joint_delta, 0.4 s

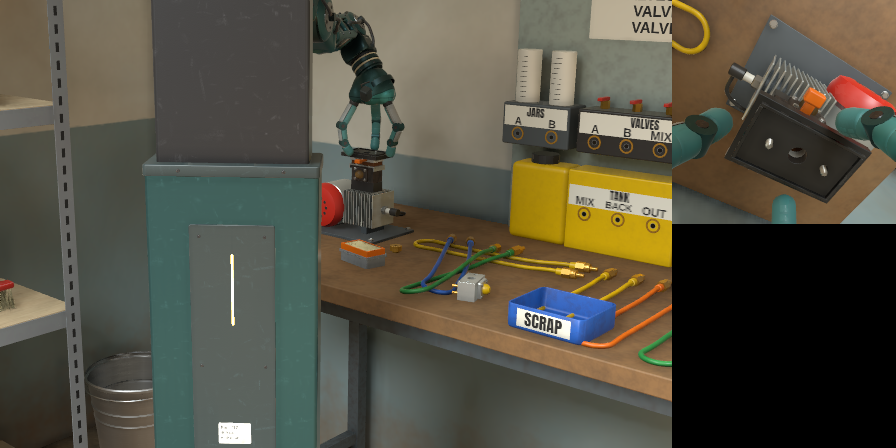R joints 15 44 45 -38 -104 -71, 542 -194 183, 0 0 -100, 63 78 0, 79, tips 0 -47 153, 41 24 152, -41 24 152. Torso joints 818. Base. Camera -1410 -169 505, 97 2 -24, 3 -100 1

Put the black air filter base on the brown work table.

R500510458505523517486t500508500i494496500m507496500 B500500500
